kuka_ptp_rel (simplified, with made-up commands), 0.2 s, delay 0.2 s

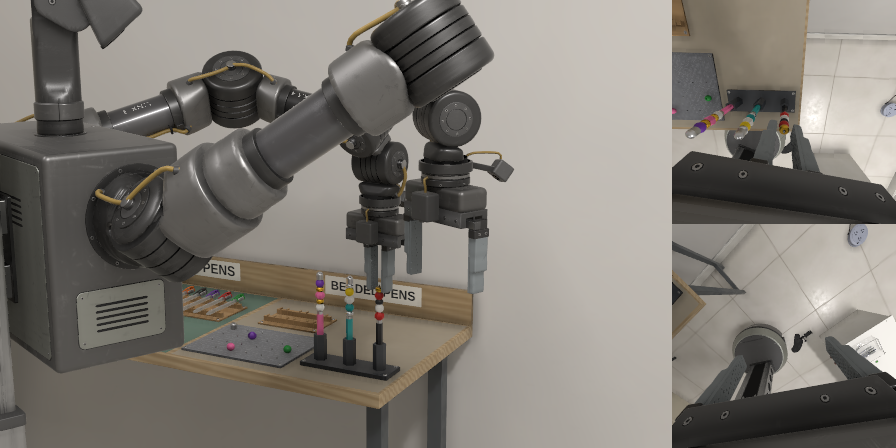R joints 143 46 -128 122 -75 31 158, 428 -347 278, 0 0 -100, 0 -100 0, 110. L joints 110 -9 -119 62 -70 32 -4, 594 -1 160, 0 0 -100, 24 -97 0, 20. Torso joints 669. Camera -478 -1349 640, 58 79 -21, 81 -59 -1

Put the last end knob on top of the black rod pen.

R: PTP_REL {A1 -0.18, A2 -0.35, A3 0.07, A4 -0.23, A5 0.08, A6 0.06, A7 0.10}
L: PTP_REL {A1 0.75, A2 5.77, A3 1.13, A4 5.80, A5 -0.14, A6 -2.03, A7 -0.35}
